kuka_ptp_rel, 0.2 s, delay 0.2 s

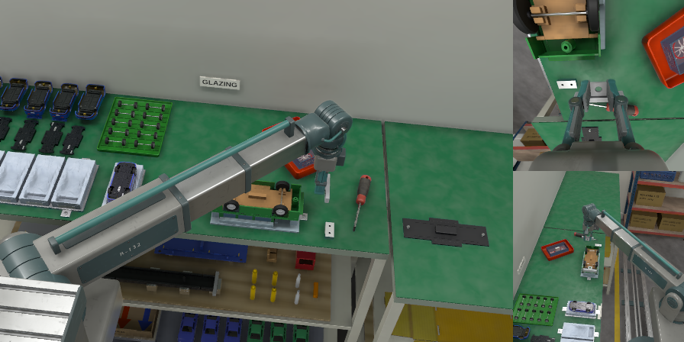R joints 49 93 138 138 0 -93 41, 535 -553 94, 0 0 -100, 100 0 0, 25. Torso joints 599. Base. Camera -562 -425 1337, 67 2 -74, 9 -99 5

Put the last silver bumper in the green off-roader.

PTP_REL {A1 -0.23, A2 -0.48, A3 -9.5, A4 -9.4, A5 0.01, A6 0.47, A7 0.23}
GRIP(21.6)
